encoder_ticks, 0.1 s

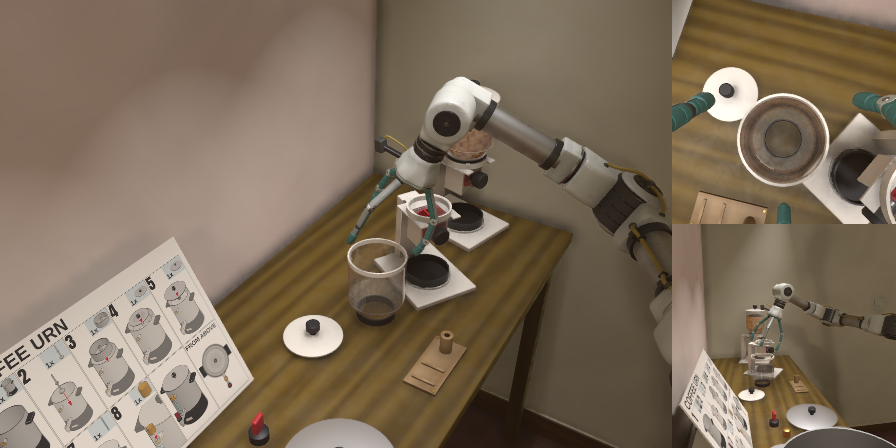R joints 119 89 -81 80 -97 92 -58, 551 -650 221, 39 -10 -92, -65 -73 -20, 149, tips 0 -81 200, 70 40 200, -70 40 200. Torso joints 199. Base. Camera 513 465 986, 9 -82 -56, -99 -11 -1
3403,3065,1127,2954,947,3097,1392,149,0,-81,200,70,40,200,-70,40,200,199,0,0,2048

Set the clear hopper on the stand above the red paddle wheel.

3376,3081,1110,2974,957,3056,1400,149,0,-81,200,70,40,200,-70,41,200,199,0,0,2048
